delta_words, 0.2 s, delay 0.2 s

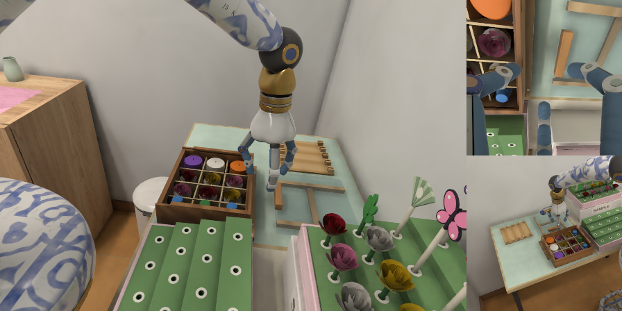R 103 354 472, 6 100 -7, 87 -8 -48, 64, tips 0 -41 147, 35 20 147, -34 20 147. Base. Camera 1247, 4 55 83, 100 -8 0

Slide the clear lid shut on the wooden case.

R right 38 down 11 away 10 tipaway 2 ccw 24 tipleft 1 close 22t500510500i492495500m508496500
